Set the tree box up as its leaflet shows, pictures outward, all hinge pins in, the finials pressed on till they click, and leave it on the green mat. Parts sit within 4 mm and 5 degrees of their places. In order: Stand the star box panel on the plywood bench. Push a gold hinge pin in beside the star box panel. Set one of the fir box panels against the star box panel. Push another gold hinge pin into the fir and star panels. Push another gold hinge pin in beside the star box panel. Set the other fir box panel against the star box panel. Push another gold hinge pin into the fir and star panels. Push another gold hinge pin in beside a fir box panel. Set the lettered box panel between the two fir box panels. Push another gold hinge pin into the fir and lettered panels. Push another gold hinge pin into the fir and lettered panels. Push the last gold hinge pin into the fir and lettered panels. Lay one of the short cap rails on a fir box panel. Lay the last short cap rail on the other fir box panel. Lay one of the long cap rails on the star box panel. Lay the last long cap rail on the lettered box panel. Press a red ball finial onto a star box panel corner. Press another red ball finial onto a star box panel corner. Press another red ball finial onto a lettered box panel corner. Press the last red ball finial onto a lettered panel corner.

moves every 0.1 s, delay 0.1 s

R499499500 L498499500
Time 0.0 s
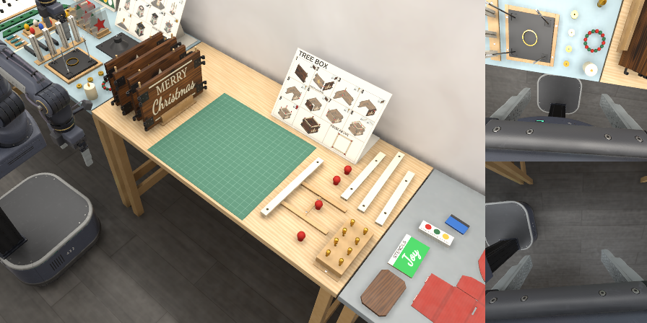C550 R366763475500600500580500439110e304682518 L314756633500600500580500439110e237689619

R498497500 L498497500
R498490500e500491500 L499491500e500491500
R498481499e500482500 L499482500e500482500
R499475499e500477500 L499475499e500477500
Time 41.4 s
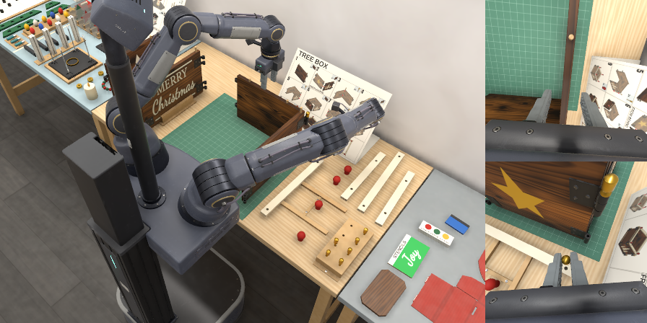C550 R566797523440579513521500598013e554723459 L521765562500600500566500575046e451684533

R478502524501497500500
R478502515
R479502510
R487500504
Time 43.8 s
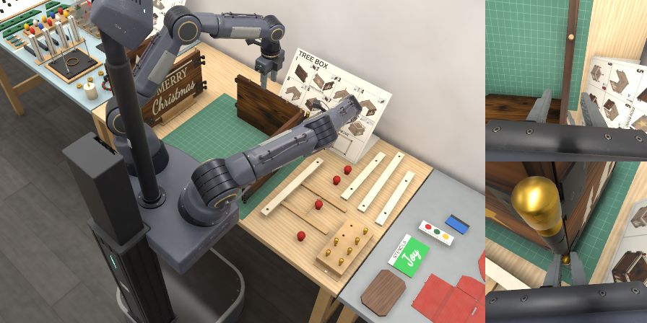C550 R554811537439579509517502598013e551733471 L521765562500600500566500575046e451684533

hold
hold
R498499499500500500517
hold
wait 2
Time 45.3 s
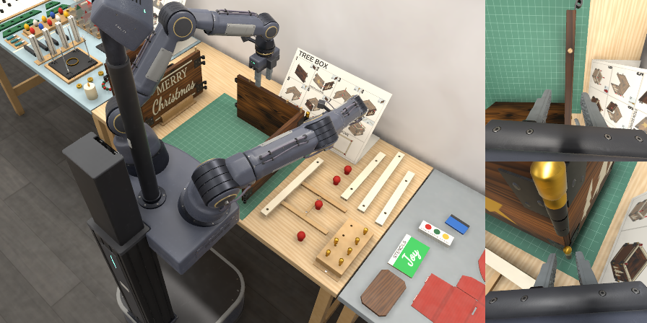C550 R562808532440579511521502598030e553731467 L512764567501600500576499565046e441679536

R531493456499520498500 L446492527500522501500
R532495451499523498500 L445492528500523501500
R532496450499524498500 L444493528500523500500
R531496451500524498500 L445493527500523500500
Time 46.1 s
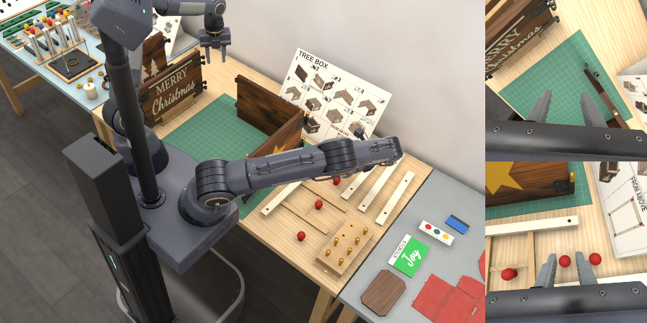C550 R587804495460582541573502568030e556716431 L469758590500600499600500509046e413672542

R533496448498524499500 L444493528500523500500
R533495449498523499500 L445493527500522500500
R533496449498523499500 L446493527500522501500
R534496446498524499500 L446493528501522501500
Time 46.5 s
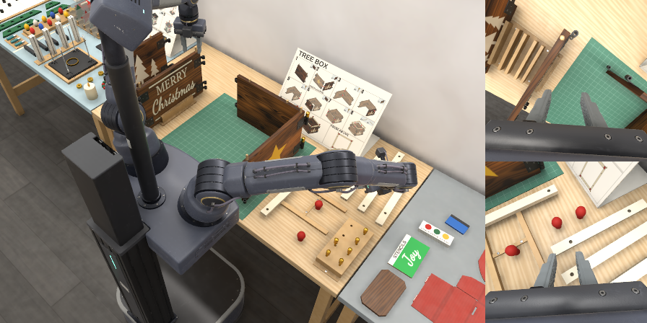C550 R602802473477584550592502539030e553712418 L446756602501600499597499476046e402671543

R533496448498524499500 L451494524501521500500
R534496448498524499500 L460495520500517500500
R533496447498524499500 L472497514500512500500
R532496448498523499500 L483498508500507500500
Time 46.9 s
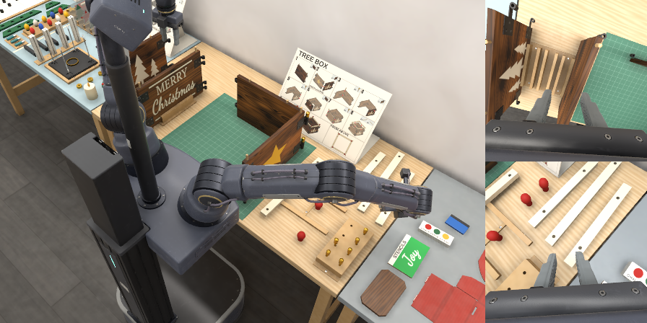C550 R616801450497585552600501504030e551712409 L426753613500600500586500449046e395672544

R529496453499521499500 L492499503
R524497461499517500500
R517498472499513500500
R509499484499507499500
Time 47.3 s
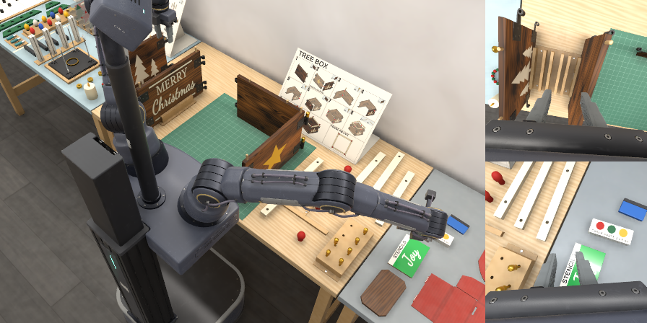C550 R630800429514586549596501471030e550716404 L422753615500600500583500444046e394673545

R503498493499503499500
hold
hold
R499499500
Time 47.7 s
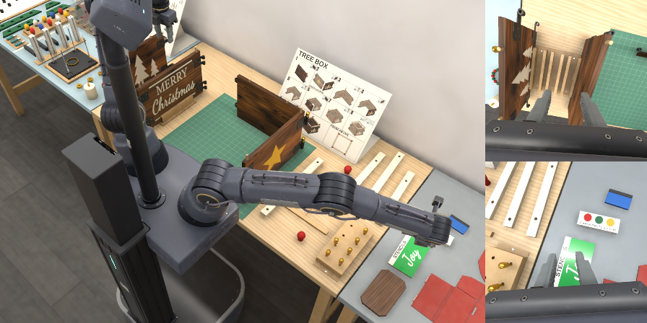C550 R631800426516587547594500467030e550716404 L422753615500600500583500444046e394673545

B498503499
B492511495
L498499500500501500500 B485523490
B477535485
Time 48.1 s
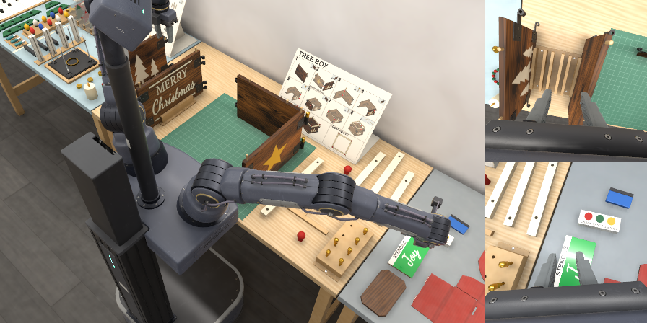C550 R630800425516587547594500466030e548716403 L422753615500600500582500443046e393673545

B472544481
B468550479
B467551478
B469548479
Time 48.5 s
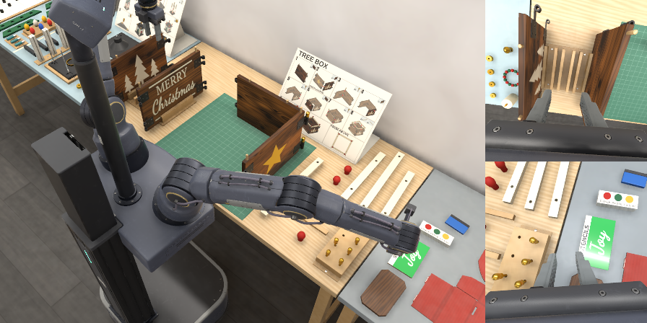C550 R607799418519587546592500461030e524716400 L408752619500600500579500438046e377673551

B472543481
B477535485
L500500499 B484525489
B492513495
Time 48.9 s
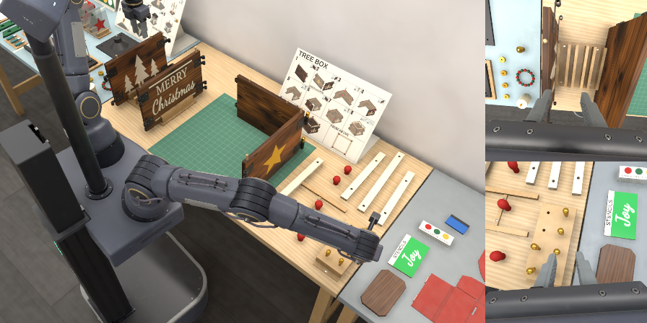C550 R580799412522587545590500456030e496717399 L395753624500600500575500434046e359673558

hold
hold
hold
hold
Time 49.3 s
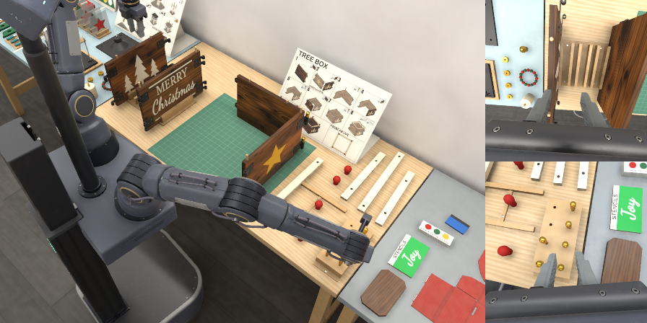C550 R579800411522587544590500455030e495717399 L394753625500600500575500433046e358673558

hold
hold
hold
R500509505
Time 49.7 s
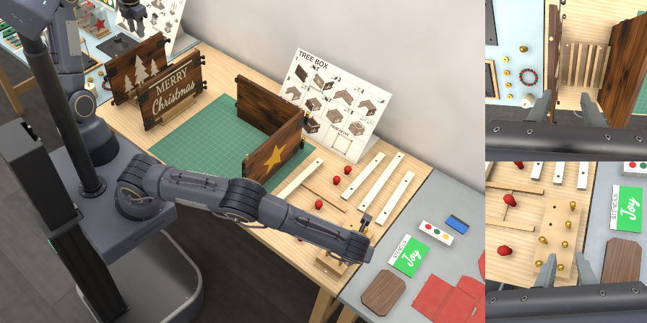C550 R578800411522587544590500456030e495716399 L394753625500600500575500433046e358673558

R502518509
R502520511
R502515508
R500508504
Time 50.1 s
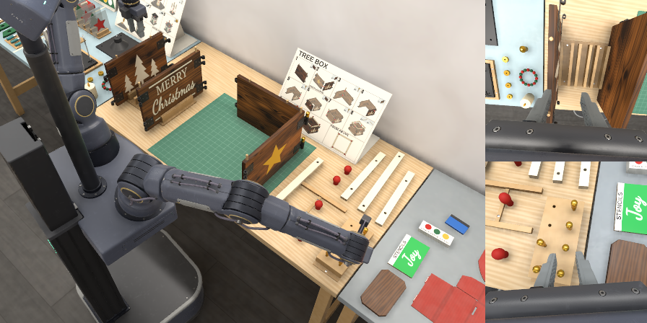C550 R580806415522587545590500456030e497721400 L394753625500600500575500433046e358673558

R499502501
hold
hold
R500506503 L494509503
R502512506 L489520507
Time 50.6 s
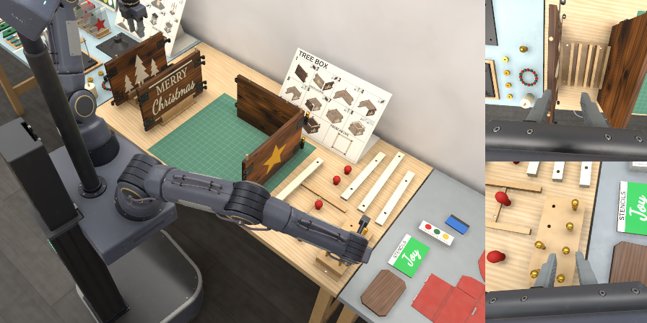C550 R580808415522587545590500456030e498721400 L394753625500600500575500433046e358673558

R502514508 L486532510
R502511507 L484538511
R501508505 L486537508
R501507504 L490534505
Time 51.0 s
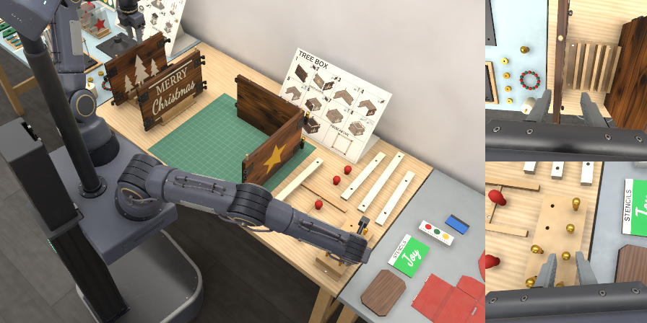C550 R581813418522587545590500456030e499726402 L389765628500600499575500433046e359676563

L495534503
L497532501
R499499500 L498527500
L499519500
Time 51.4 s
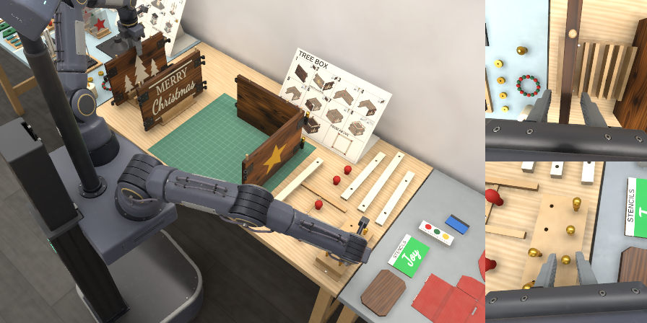C550 R582816419522587544590500456030e500727402 L386781630500600499575500433046e361681569

L499510500
L499503500
hold
R499499499500500500470 L499499499500500500460
L499499499500500500460
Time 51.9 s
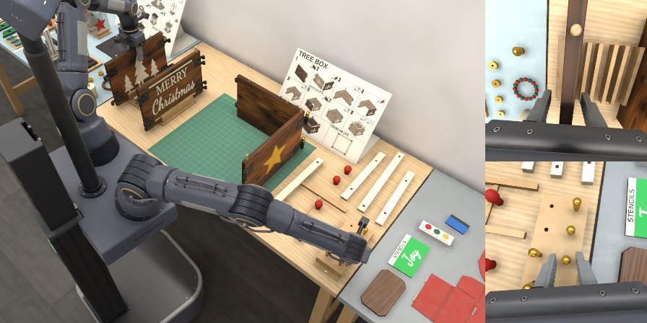C550 R582816419522587544590500456030e500727402 L386785630500600500575500433046e361682571

L499499500500500499460
L498500500500500499460
L498500500500500500471
hold
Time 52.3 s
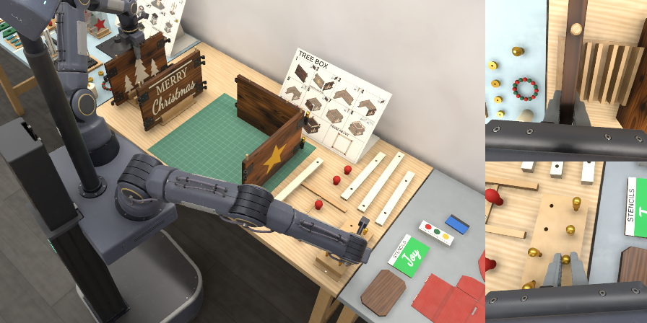C550 R582816419522587544590500456013e500727402 L386785630500600500575500433015e361682570

hold
L499500500500500500500
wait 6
L499487500
L499472500
L500458499
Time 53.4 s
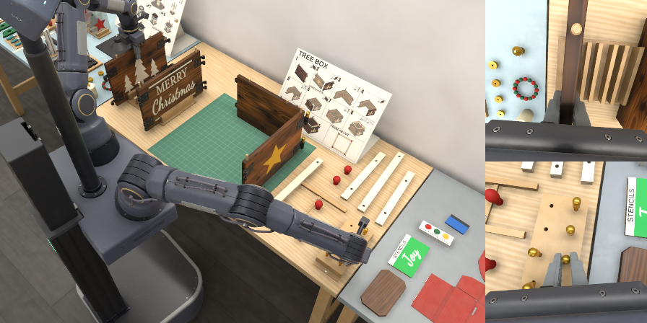C550 R582816419522587544590500456013e500727402 L386784630500600499575500433015e361681570

L499451493
L499450480
R499499500 L498450466
L498450457
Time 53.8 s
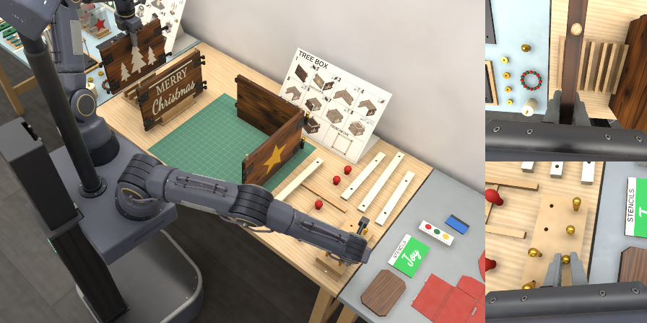C550 R582816419522587544590500456013e500727402 L386763625500600500575500434015e355672557

L498449456
L498450455
L498450455
L499450454500501499500
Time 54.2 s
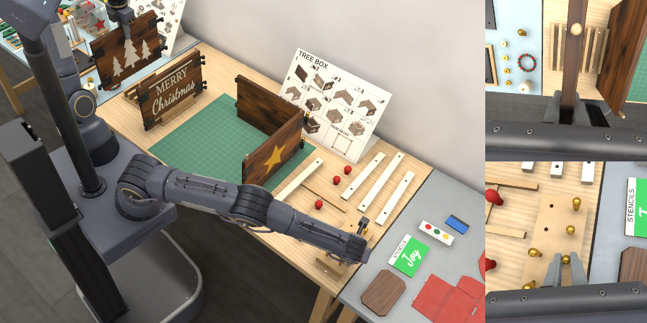C550 R582816419522587544590500456013e500727402 L386745608500600500575500433015e346666543

L501452454500503499500
L506458451500509500500
L513465447500516500500
L519476447500523500500
